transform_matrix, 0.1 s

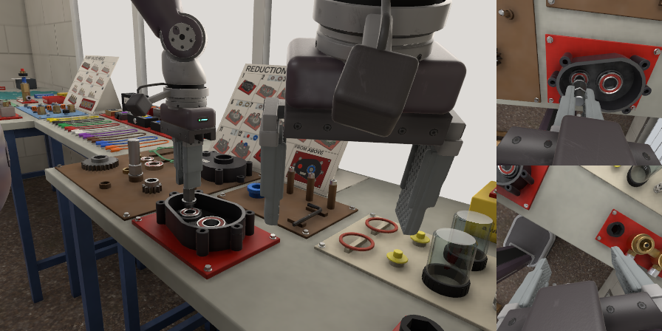R 308 -431 1057, 23 19 -95, 65 -76 0, 94. L 394 -93 967, 0 0 -100, -7 -100 0, 16. Base. Camera 82 -561 1168, 66 69 -30, 73 -69 3
right matrix: 0.723 0.652 0.229 0.308 0.623 -0.758 0.194 -0.431 0.300 0.002 -0.954 1.057; gripper: 0.094
left matrix: 0.997 -0.072 0.002 0.394 -0.072 -0.997 0.003 -0.093 0.002 -0.004 -1.000 0.967; gripper: 0.016
base: 0.000 0.000 0.000

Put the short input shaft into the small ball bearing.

right matrix: 0.723 0.652 0.229 0.309 0.623 -0.758 0.194 -0.431 0.300 0.002 -0.954 1.057
left matrix: 0.998 -0.068 0.002 0.395 -0.068 -0.998 0.004 -0.093 0.001 -0.004 -1.000 0.964; gripper: 0.000
